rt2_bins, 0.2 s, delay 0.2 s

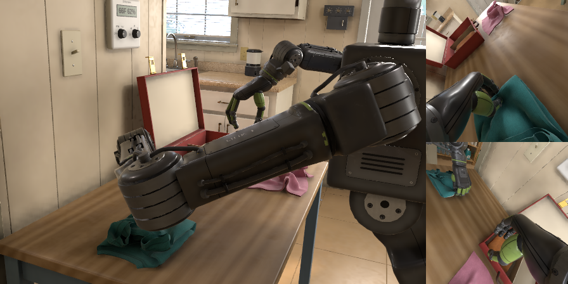R 369 -260 200, 0 0 -100, 91 42 0, 40, tips 15 20 124, 21 74 125, 4 74 125, -13 75 122, -27 77 109. L 460 47 15, 0 9 -100, 4 100 9, 1, tips 17 -44 121, 21 -60 124, 5 -58 124, -13 -56 122, -27 -57 109. Base. Camera 41 814 461, 35 -89 -27, -92 -38 4

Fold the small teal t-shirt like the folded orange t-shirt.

0 128 128 128 128 128 128 150 128 128 128 128 128 128 128 128 128 128 128 128 128 128 128 128 128 138 129 128 128 255 128 128 128 128 128 128 128 128 128 128 128 128 128 128 128 128 128 128
